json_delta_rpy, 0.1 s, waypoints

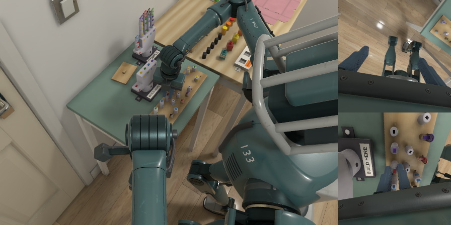R 372 -271 49, 0 -1 -100, -100 5 0, 15. L 316 156 310, 0 0 -100, 0 -100 0, 110. Base. Camera 259 336 877, 9 -53 -84, -97 -25 5

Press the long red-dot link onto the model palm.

{"right": {"position": {"x": -0.2, "y": 0.1, "z": 0.5}, "rotation": {"roll": 0.2, "pitch": -0.4, "yaw": 0.3}, "grip": 0.00}, "left": {"position": {"x": 0.0, "y": -0.1, "z": -0.1}}, "base": {"forward": 0.5, "left": 0.5, "turn_left": 0.0}}
